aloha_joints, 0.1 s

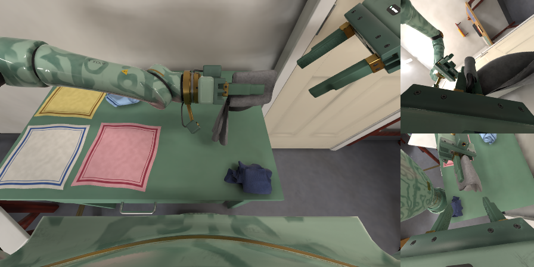R joints 121 72 -91 123 -79 89 -62, 392 -208 1111, 3 57 -82, 100 -5 0, 70. L joints 100 28 -109 116 70 20 40, 397 -118 1071, -2 -100 1, 79 -2 -61, 7. Torso joints 285. Base. Head 0 60. Camera 154 0 1303, 50 0 -87, 0 -100 0
[1.746, 0.489, -1.897, 2.025, 1.213, 0.352, 0.694, 0.06, 2.117, 1.260, -1.581, 2.140, -1.386, 1.548, -1.075, 0.64, 0.285, 0.000, 0.000, 0.000, 0.001, 1.047]

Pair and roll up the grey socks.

[1.760, 0.486, -1.915, 2.016, 1.137, 0.369, 0.566, 0.00, 2.117, 1.259, -1.581, 2.140, -1.386, 1.548, -1.074, 0.64, 0.285, 0.000, 0.000, 0.000, 0.001, 1.046]
